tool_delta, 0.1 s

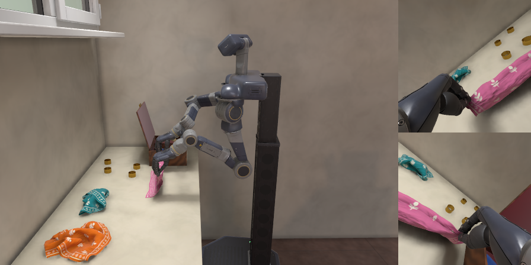R -219 625 1633, -21 98 0, -98 -21 -2, 0, tips 15 37 125, 22 49 125, 8 51 126, -13 47 122, -28 49 109. L -195 617 1358, -20 98 -1, 98 20 2, 0, tips 13 -47 122, 22 -48 125, 3 -46 125, -12 -47 122, -28 -49 109. Base. Camera 1542, 0 29 96, 100 0 0

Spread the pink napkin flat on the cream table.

R500475514499500500500t506544475i496477488m497486492r500500500l500501500 L500524516502500500500t507469480i497521490m503510494l500500500 B500500500
